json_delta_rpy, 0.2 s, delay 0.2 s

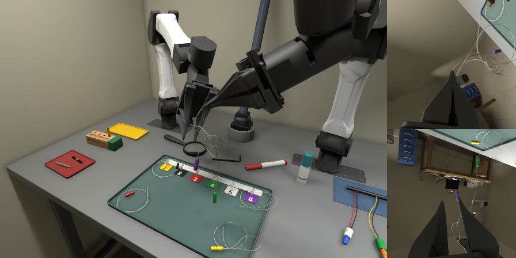R 368 -13 174, 82 41 -40, -54 79 -29, 24. L 441 69 291, 48 -73 -49, -4 53 -84, 0. Camera 751 217 422, -77 -44 -46, -49 87 -1

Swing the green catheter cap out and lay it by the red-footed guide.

{"right": {"position": {"x": 1.6, "y": -0.1, "z": 2.4}, "rotation": {"roll": 0.5, "pitch": -0.5, "yaw": -0.6}}, "left": {"position": {"x": -1.5, "y": -12.8, "z": 15.8}, "rotation": {"roll": -1.5, "pitch": -1.3, "yaw": 3.0}}}
